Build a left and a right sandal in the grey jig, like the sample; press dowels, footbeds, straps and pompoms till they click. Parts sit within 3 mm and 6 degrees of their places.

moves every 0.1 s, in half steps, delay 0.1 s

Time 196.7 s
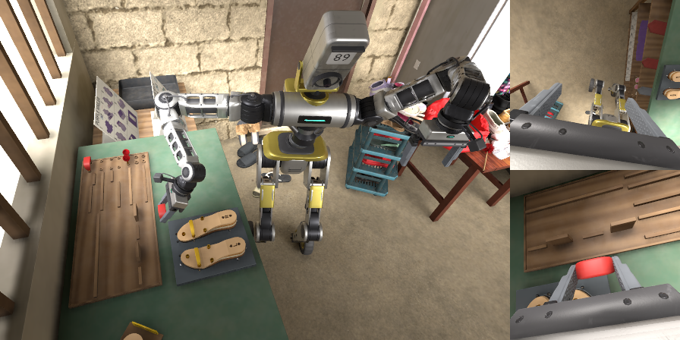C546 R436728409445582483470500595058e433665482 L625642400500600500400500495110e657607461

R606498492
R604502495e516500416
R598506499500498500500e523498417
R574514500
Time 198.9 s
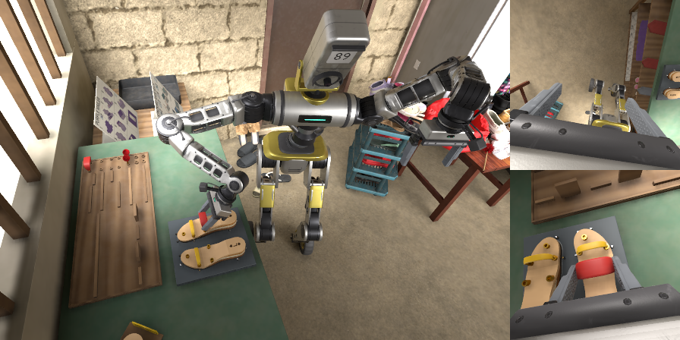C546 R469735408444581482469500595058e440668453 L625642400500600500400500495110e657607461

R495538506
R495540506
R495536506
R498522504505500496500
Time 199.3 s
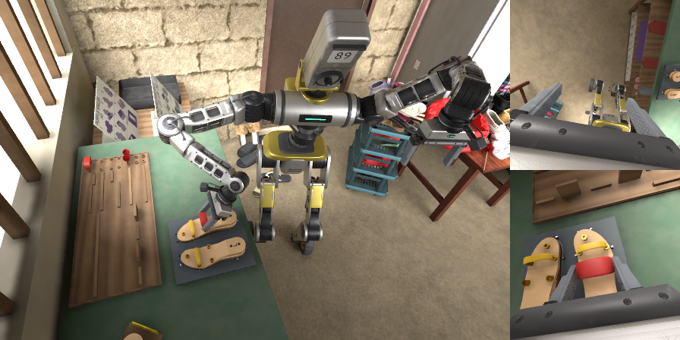C546 R469735408443580482469500595058e441669453 L626642400500600500400500495110e658607461

R500506500502500496500
R500504500
R500502500
hold
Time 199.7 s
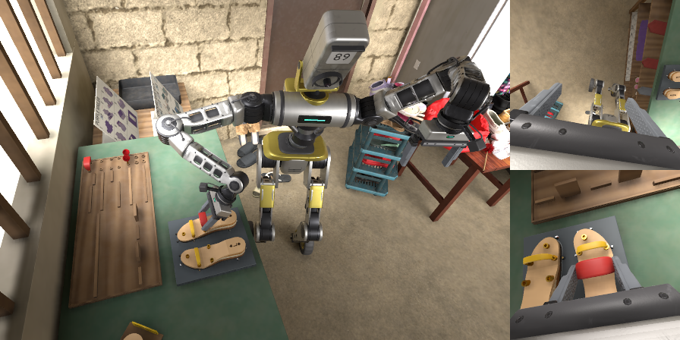C546 R468735408444581482469500595058e440669453 L625642400500600500400500495110e657607461

hold
R500502500501500498511
hold
R500502500
hold
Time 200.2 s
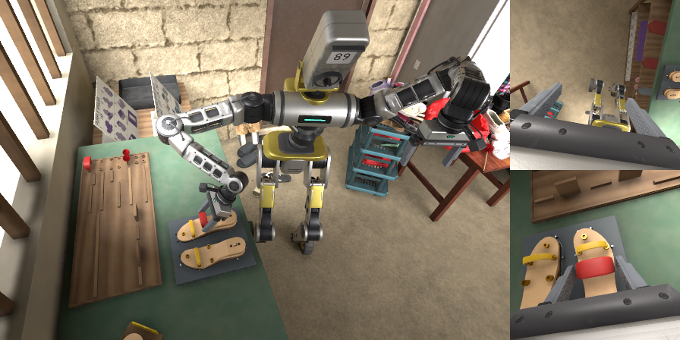C546 R469735408445581482469500595069e440669454 L625642400500600500400500495110e657607461

R500498500
R500486500
R500470500
R498454499
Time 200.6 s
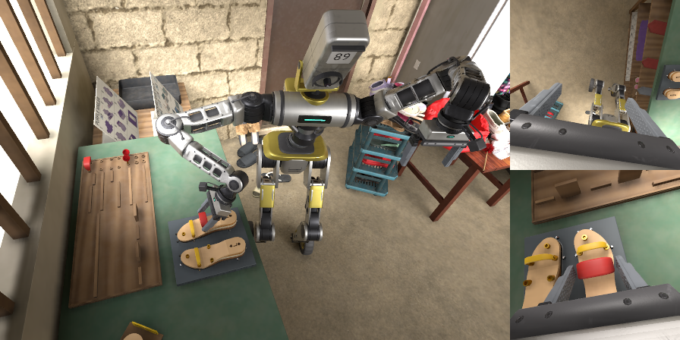C546 R469733408445582482469500595069e440668454 L625642400500600500400500495110e657607461

R489446499
R459454497
R427468494
R403484495
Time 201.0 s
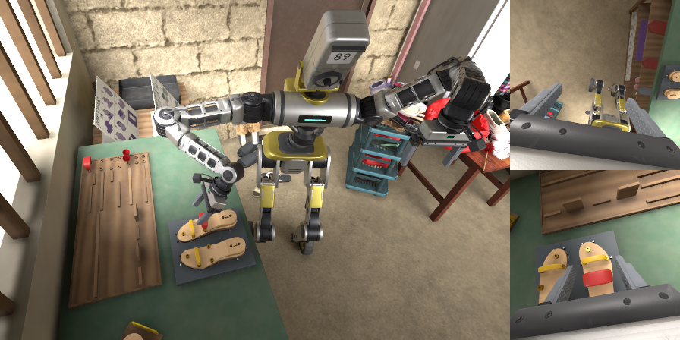C546 R462723407445582482469500595069e438665459 L625642400500600500400500495110e657607461

R394494497
R391500502
R391504507
R392506512e496502565
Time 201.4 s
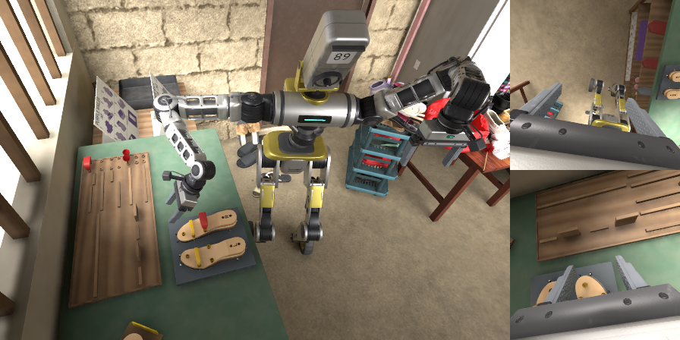C546 R439722407445582483469499595069e434665476 L625642400500600500400500495110e657607461

R392506516e501508559 Le498502499
R394506522
R394506526
R397508534
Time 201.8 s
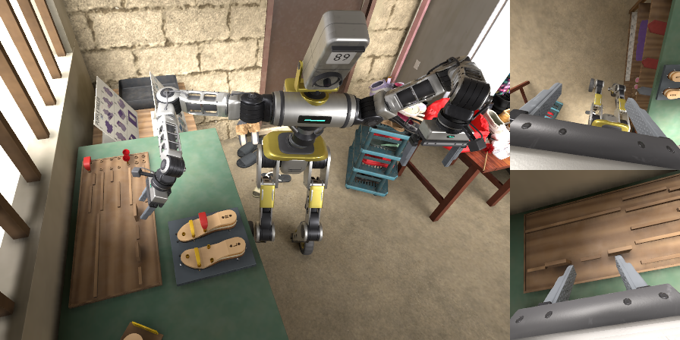C546 R415723411445582482469500595069e433665489 L625642400500600500400500495110e657607461

R398506540
R401506543e508504538
R404506550e508510533
R408506556
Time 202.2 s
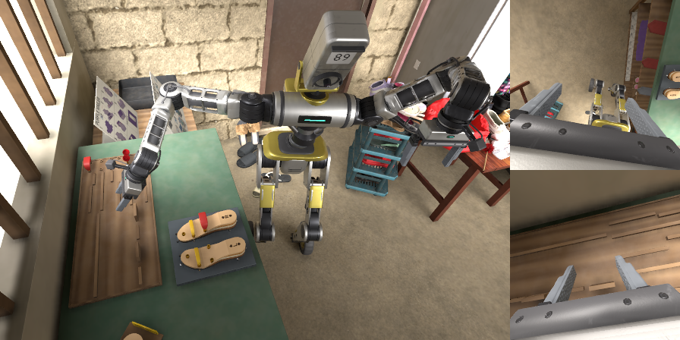C546 R392725420445582482469500595069e434665498 L625642400500600500400500495110e657607461

R410508561
R414508566500502500500
R417506570
R421506574
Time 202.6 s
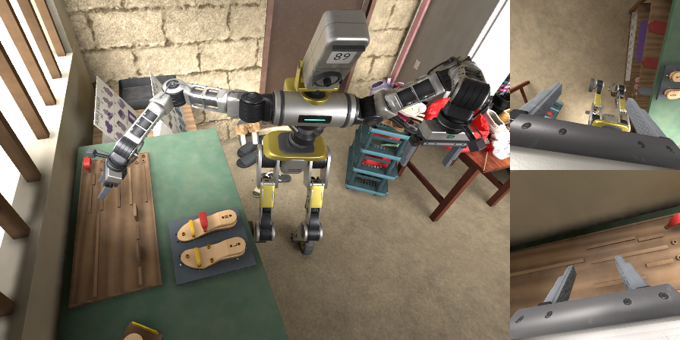C546 R372726434445582483470500595069e436666504 L625642400500600500400500495110e657607461

R426508581e507510522
R430506583
R433506587
R438506589
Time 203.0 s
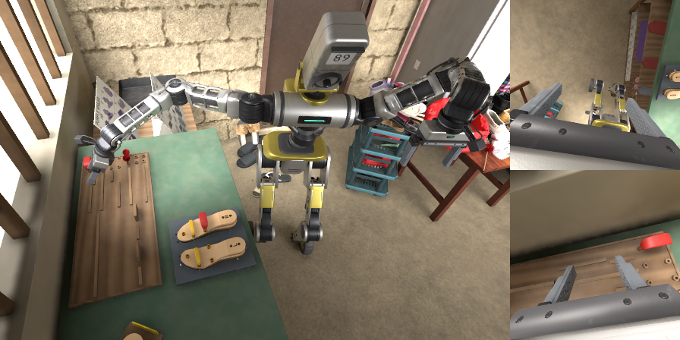C546 R355728452445582483470500595069e437667509 L625642400500600500400500495110e657607461

R441508591500500500500e501518503
R446512591e503528499
R452518588
R465524567
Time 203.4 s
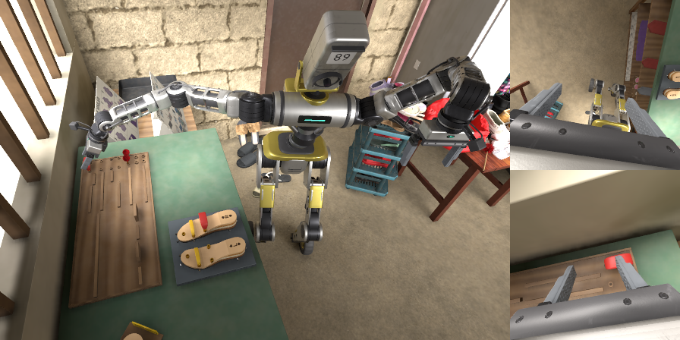C546 R342730472446582482470501595069e438671509 L625642400500600500400500495110e657607461

R479524541
R491514518
R497504505
hold
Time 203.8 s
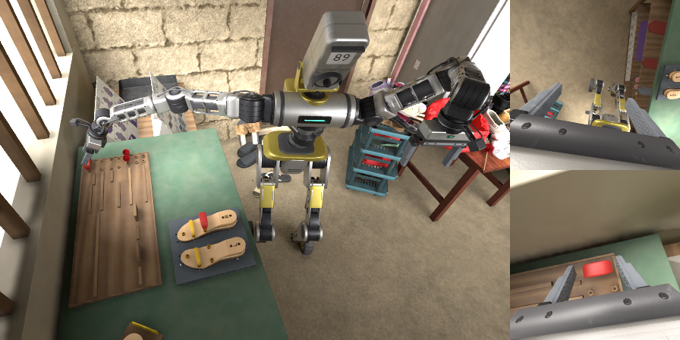C546 R338734480445582482470500595069e437675506 L625642400500600500400500495110e657607461

hold
R499512497
R499526497
R498536499
